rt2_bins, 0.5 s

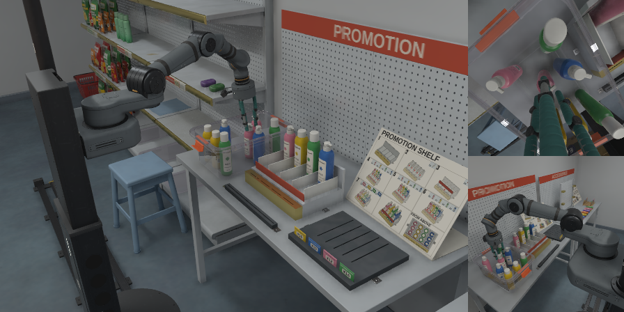R 708 124 144, 10 -4 -99, 8 -100 5, 43. Base. Camera -271 -1465 944, 44 78 -45, 86 -51 -5

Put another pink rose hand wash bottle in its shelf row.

0 128 128 123 128 128 128 169 128 128 128
